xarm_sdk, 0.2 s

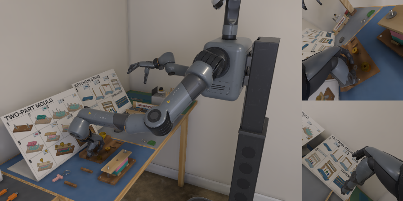R 589 -101 273, 49 13 -86, 83 22 50, 96, tips 17 -13 122, 29 106 123, 6 107 125, -18 107 121. L 549 378 12, 14 -2 -99, -9 100 -3, 9, tips 17 -28 107, 25 -64 109, 6 -43 75, -13 -40 67. Camera -159 1156 682, 43 -83 -36, -89 -46 1
right.set_servo_cartesian([589.2, -100.5, 272.7, 149.8, 0.0, 105.0])
right.set_gripper_position(850)
right.move_thumb(16.9, -12.7, 121.9)
right.move_index(29.1, 106.0, 123.5)
right.move_middle(5.6, 107.0, 124.6)
right.move_ring(-18.0, 106.8, 121.1)
left.set_servo_cartesian([548.6, 378.2, 12.5, -178.2, 8.1, -174.4])
left.set_gripper_position(78)
left.move_thumb(17.2, -28.3, 107.4)
left.move_index(25.5, -63.7, 109.0)
left.move_middle(5.6, -43.5, 74.9)
left.move_ring(-13.1, -40.2, 66.6)

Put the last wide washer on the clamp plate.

right.set_servo_cartesian([589.1, -100.8, 272.8, 149.8, 0.0, 104.9])
right.move_thumb(16.8, -12.7, 121.9)
right.move_index(29.1, 105.9, 123.5)
left.set_servo_cartesian([548.8, 377.6, 7.6, -178.2, 8.1, -174.5])
left.set_gripper_position(75)
left.move_thumb(17.3, -28.2, 107.4)
left.move_index(25.9, -62.8, 109.0)
left.move_middle(5.6, -43.6, 74.2)
left.move_ring(-13.1, -40.2, 66.7)
